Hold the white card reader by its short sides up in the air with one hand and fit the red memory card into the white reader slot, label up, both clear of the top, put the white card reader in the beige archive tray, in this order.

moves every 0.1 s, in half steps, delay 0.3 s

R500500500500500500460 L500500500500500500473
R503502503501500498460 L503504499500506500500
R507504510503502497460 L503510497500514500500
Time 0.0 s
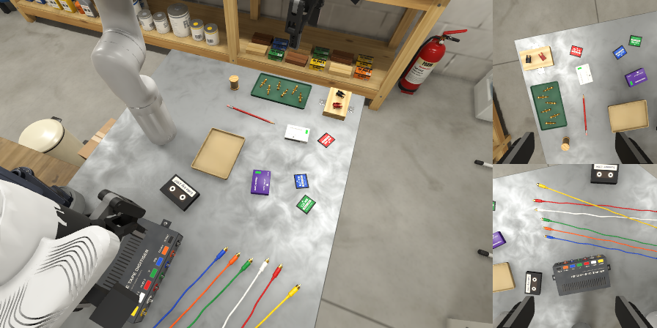C562 R450582263500600500446500416085e376491240 L525584378500600500446500416085e449485367

R512508521508504493460 L507520494500528500500
R519516531511506490472 L512528492500544500500
R524518540513508486500 L516536490500556500500e522506515
R526520543514508484500 L517540488500562500500e522506528
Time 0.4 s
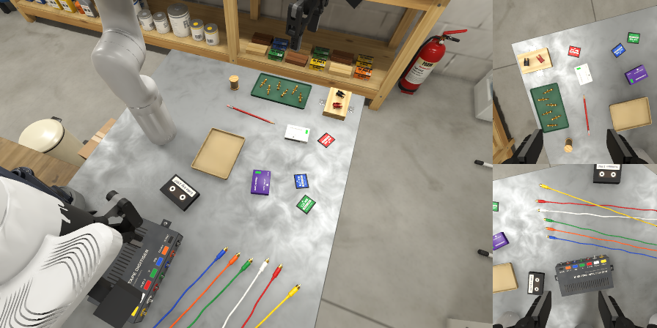C562 R452583264502600502445503416046e376491240 L525586377500600500439500420061e450485367

R527520550516508483500 L518542489500566500500e525508536
R529522551517508482500 L518544489500568500500e527510541
R529522551517508482500 L519544487501568498500e528512544
R527520548516508483500 L517542486499566497500e529514542
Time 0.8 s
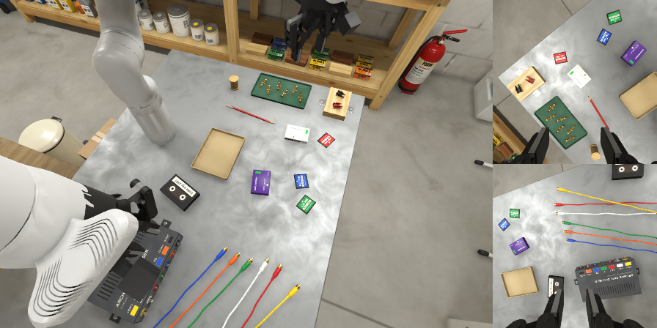C562 R457587273512599511442516421026e374490240 L529594375499600500411499454058e455487370

R526520545516508483500 L517540488498564499500e529514533
R526520545516508483500 L516538490500562500500e530514521
R527520546516508483500 L517540488500562500500e532516517
R526520545516508483500 L518540489501560498500e532516517
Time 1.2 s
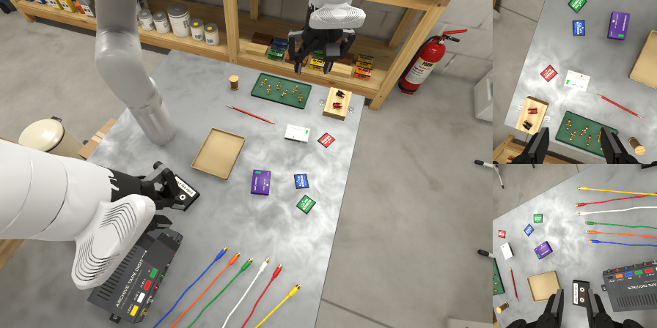C562 R463592284525594522440533427026e374490240 L533604372500600500400500505058e462490379

R526520545516508483500 L517542488501562498500
R526520545516508483500 L517540488498564499500
R527520546516508483500 L518540489498564499500
R527522548516508483500 L518540489500564500500
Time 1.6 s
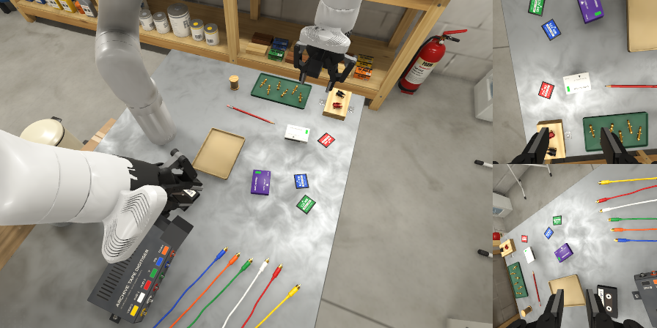C562 R469596294538587531440548436026e375490241 L537613369500600500414500551058e470493384

R527522548516508483500 L519542487501566498500
R528522548517508482500 L519544487501566498500e538530527
R529522547517510482500 L517544486500566500500e540534527
R527524546516510483500 L518544489500568500500
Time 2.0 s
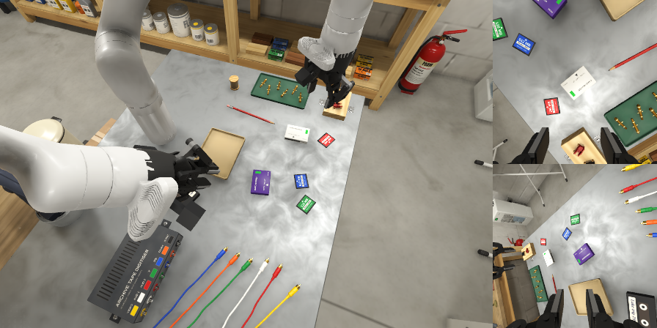C562 R476601304550578538443562447026e379492243 L541622367499600500450500587058e478499388

R528522548516508483500 L518544489498568499500
R530522549517508482500 L519542487498568499500
R527520546515508483500 L517542486500566500500
R523520541514506484500e546538525 L517542486501564498500
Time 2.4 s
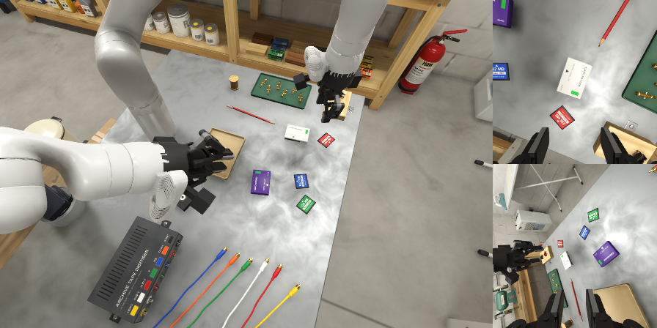C562 R482606314562566543448575459026e388497244 L545632364500600500501500600058e487506393

R517514534512506488500e536532521 L518542489501562498500
R510510522508504493500e525524514 L516538490500560500500
R506502511505502494500e513512506 L512530492500546500500
L509518495498530499500
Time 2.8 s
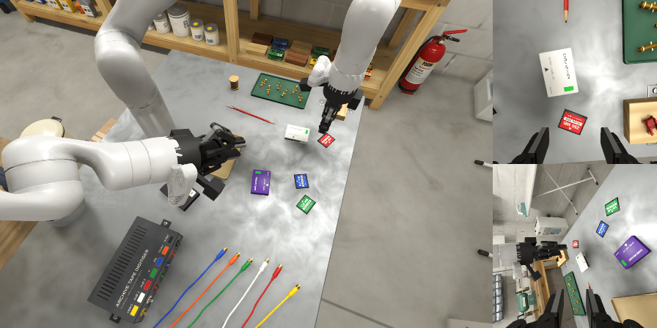C562 R488610323571554545455584470026e399505248 L549641361500600500550500587058e495515397

L506508496498516499500
L501504498
hold
hold
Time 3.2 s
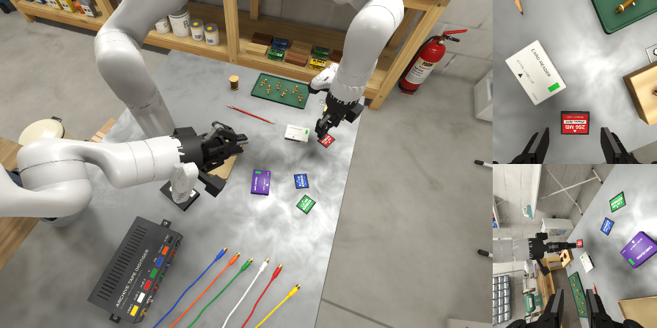C562 R489611326574550546458587474026e402508250 L551647359500600500574500567058e501522399

L501508503
L499518502
L498530499500498500500
L501534498e515520500
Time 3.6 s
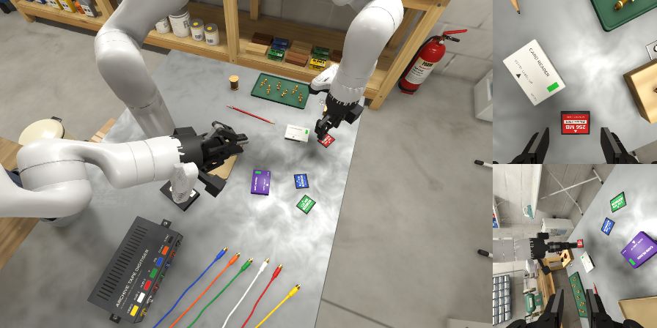C562 R489611326574550546458587474026e402508250 L552647359500600500575500566058e501522399

L498532499
L500522500
L501510498
hold
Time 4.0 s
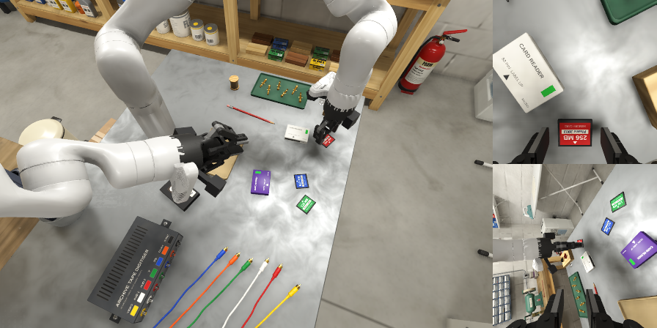C562 R489611326574550546458587474026e402508250 L551654359500600500574500567058e504525399

hold
hold
L500500500500500500460
L500500500500500500460
L500500500500500500460
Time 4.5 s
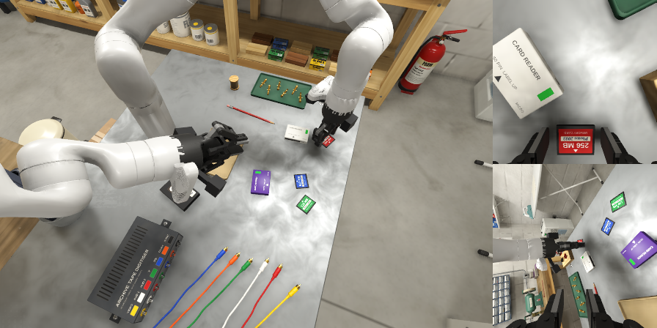C562 R489611326574550546458587474026e402508250 L551656359500600500574500567058e505527399

L500500500500500500460
L500502500500500500490
L500500500500500500490
L500494500502496501490
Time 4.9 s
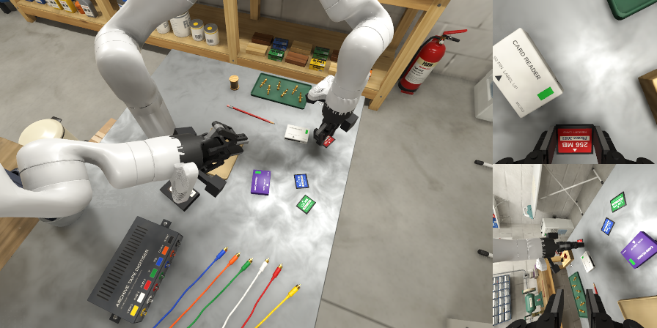C562 R489611326574550546458587474026e402508250 L551656359500600500574500567042e505527399

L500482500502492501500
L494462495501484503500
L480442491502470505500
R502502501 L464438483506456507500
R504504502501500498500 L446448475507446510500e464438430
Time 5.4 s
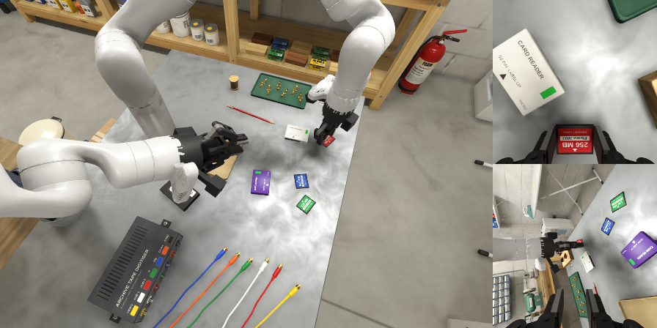C562 R489611326574550546458587474026e402508250 L551654359500600501572500569042e504525398

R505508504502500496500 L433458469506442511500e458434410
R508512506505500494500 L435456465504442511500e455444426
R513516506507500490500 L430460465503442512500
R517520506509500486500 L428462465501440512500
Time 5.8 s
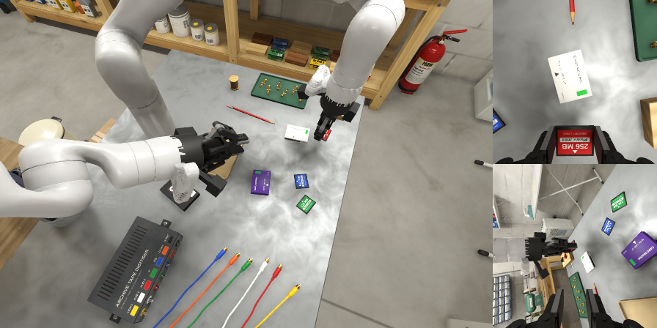C562 R489611326574549546458587474026e403509250 L543643356494600503547500588042e497514389

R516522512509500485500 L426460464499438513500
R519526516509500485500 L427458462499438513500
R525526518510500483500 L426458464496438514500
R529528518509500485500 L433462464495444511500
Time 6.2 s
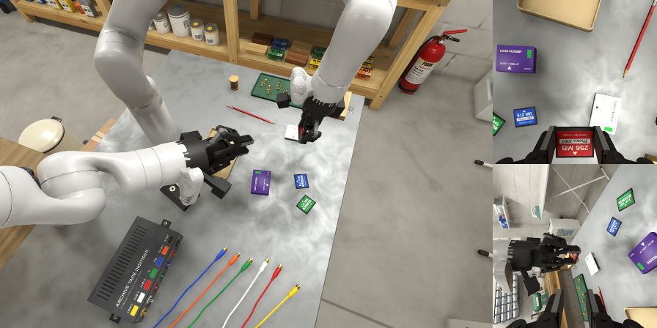C562 R492614327577542548464591478026e410515250 L528633348486599500502500600042e487503377

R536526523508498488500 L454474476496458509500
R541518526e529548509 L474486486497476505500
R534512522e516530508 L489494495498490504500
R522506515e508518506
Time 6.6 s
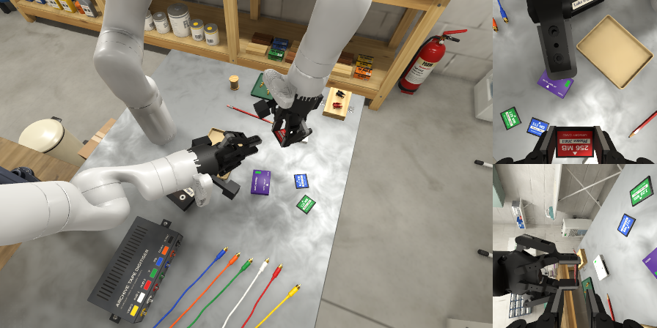C562 R497620331581530550475596484026e419528254 L512624340480597490457500590042e475495375

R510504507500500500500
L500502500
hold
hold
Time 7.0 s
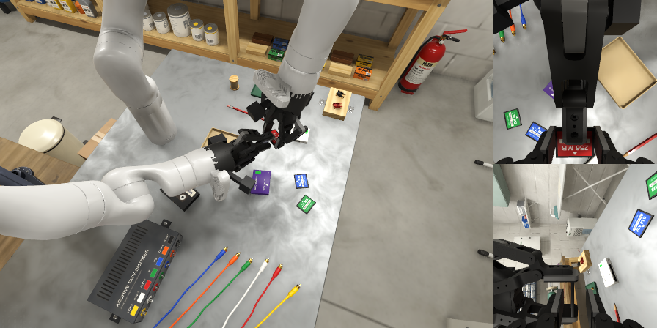C562 R505623335582526551478596486026e424536255 L508622338478597487447500585042e472494375

R500500500500500500474
hold
hold
hold
hold
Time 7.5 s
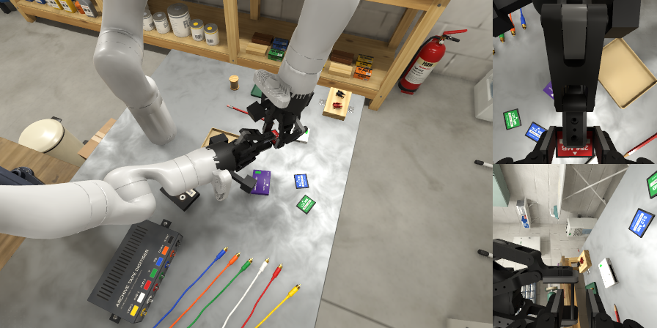C562 R505623336582526551478597486026e424536256 L508622338478597487447500585042e472494375

hold
L500498500500500500518
hold
hold
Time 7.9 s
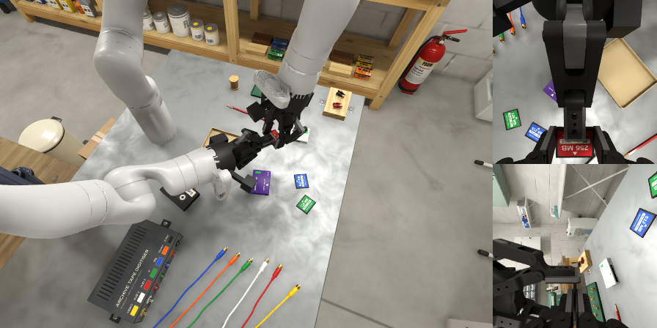C562 R505623336582526551478597486002e424536256 L508623338478597487447500585042e472494375

hold
L504502502500502500525
L514504509500504500500
R500498500 L528506520500510500500
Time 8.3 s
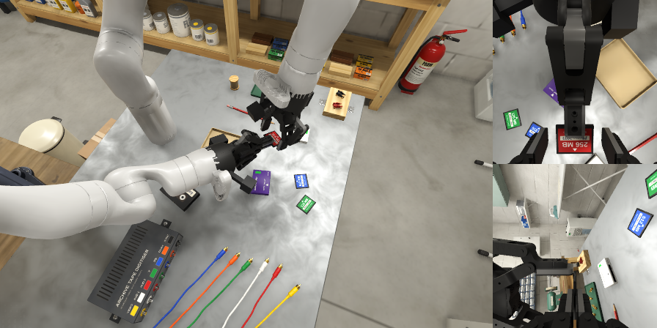C562 R505624336582526551478596486002e424536256 L508622338478597487447500585060e472494375

L548512533500520500500
L564518543499532502500
L570524548499546502500e571548528
L567526546500558500500e570554530
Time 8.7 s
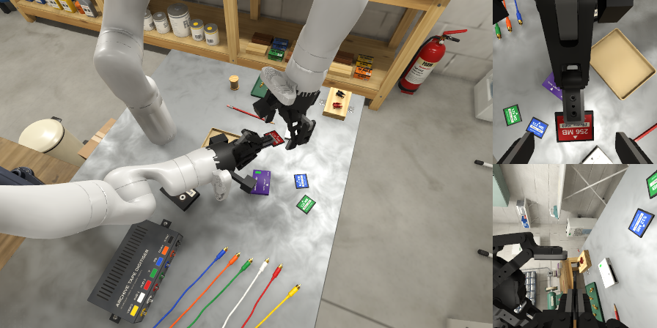C562 R505623336582526551478597486002e424536256 L513623341478597488453500588085e475495375

L554528536501564498500e558548518
L540526527501568498500
L528526520502572501500
L522524515503574499500
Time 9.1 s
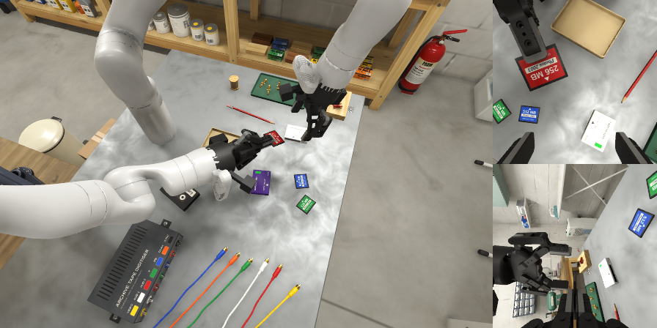C562 R505623336582526551478596486002e424536256 L528628351474597496489501599085e489505381

L516524512501574498500
L517524515501576498500
L517526515500576500500e514516502
L519524511500576500500e513514506
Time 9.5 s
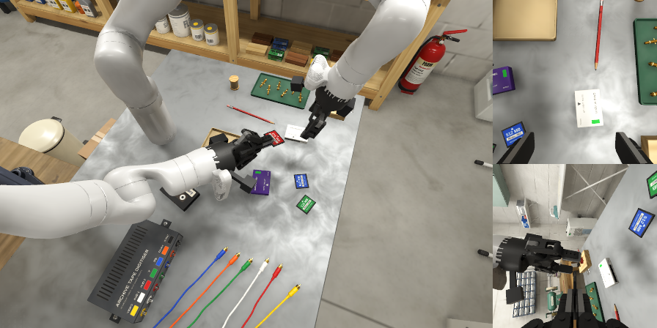C562 R505623336582526551478597486002e424536256 L534634355477597511543500590085e497512381

L517524515501574498500e507508508
L518522513501574498500
L517524515500574500500
L519524511500574500500
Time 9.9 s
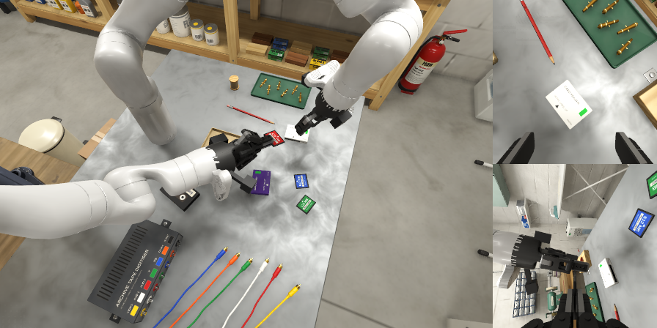C562 R505623336582526551478597486002e424536256 L538640358486597522586501551085e500516381

L519522511499570497500
L515520509499564497500
L511514510501548498500e498504523
L507508503500530500500
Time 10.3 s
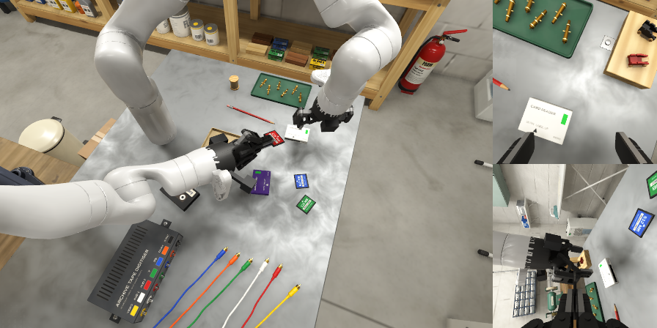C562 R505623336582526551478597486002e424536256 L543645361500597526600501496085e501517384

L505504504500512500500
hold
hold
L496500500496500500500
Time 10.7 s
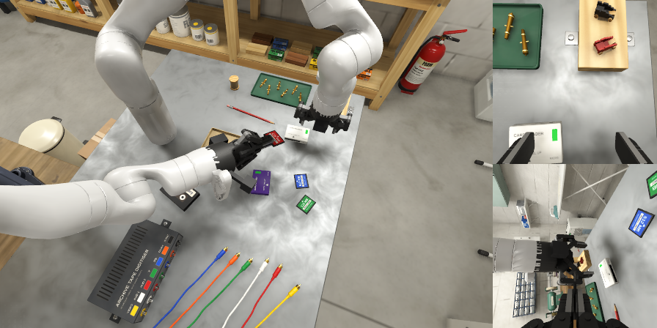C562 R505623336582526551478597486002e424536256 L545648363509597524593500464085e501518389

L493500501492500503500
L485502504485496504500
L479504502477496507500
L473504505473496510500
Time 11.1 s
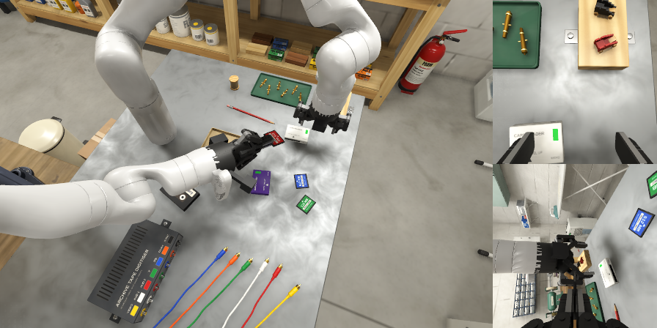C562 R505623336582526551478597486002e424536256 L544648363509597522593500464085e501518390

L471502502469494510500
L468504503468494512500
L471504502468496512500
L472504503468494512500
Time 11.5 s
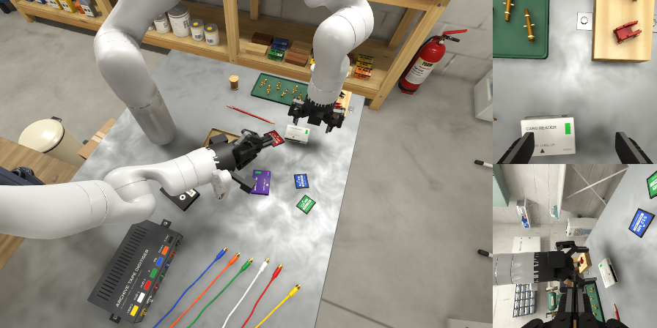C562 R505623336582526551478597486002e424536256 L539649364503600506594500467085e497518401

L474508503469494510500
L482520501480496506500
L491534500489498504500
L496534498
